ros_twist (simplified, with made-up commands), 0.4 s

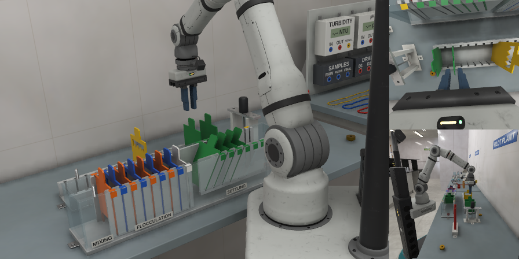R 355 -424 996, 0 1 -100, 76 65 1, 17. Base. Camera 138 931 1422, 14 -93 -35, -99 -13 -7

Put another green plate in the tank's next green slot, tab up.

twist: {linear: {x: 0.001, y: 0.000, z: -0.033}, angular: {x: -0.02, y: 0.01, z: 0.00}}
gripper: {position: 0.017}
cmd_vel: {linear: {x: 0.000, y: 0.000}, angular: {z: 0.000}}
